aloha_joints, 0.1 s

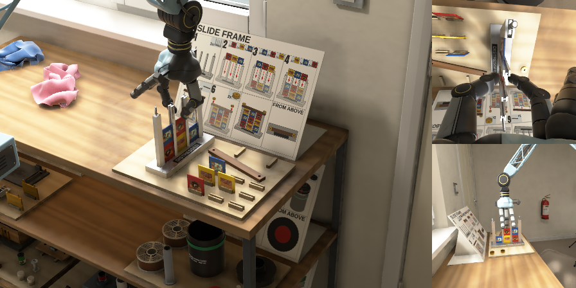R joints 50 35 27 111 -15 40 -99, 601 -273 157, 1 9 -100, 10 99 9, 15, tips 0 -20 176, 30 124 157, 0 18 178, -30 124 158. Torso joints 514. Camera -780 -1179 1075, 73 42 -53, 48 -88 -3
[0.869, 0.607, 0.463, 1.934, -0.268, 0.699, -1.734, 0.10, 0.000, -0.020, 0.176, 0.030, 0.124, 0.157, 0.000, 0.018, 0.178, -0.030, 0.124, 0.158, 0.514]

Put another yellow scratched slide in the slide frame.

[0.902, 0.547, 0.483, 1.918, -0.226, 0.768, -1.740, 0.10, 0.000, -0.020, 0.176, 0.030, 0.125, 0.157, 0.000, 0.019, 0.178, -0.030, 0.125, 0.157, 0.514]
